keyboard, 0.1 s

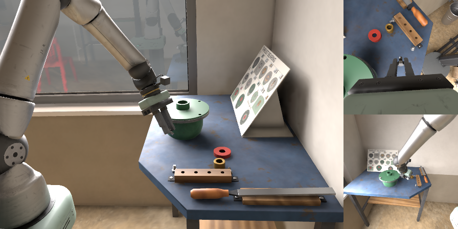R -33 441 860, 39 85 -34, -60 -4 -80, 18. Camera 553, -2 41 91, 100 5 0

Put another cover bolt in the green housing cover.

> a4 r9 w11 i5 j8 x6
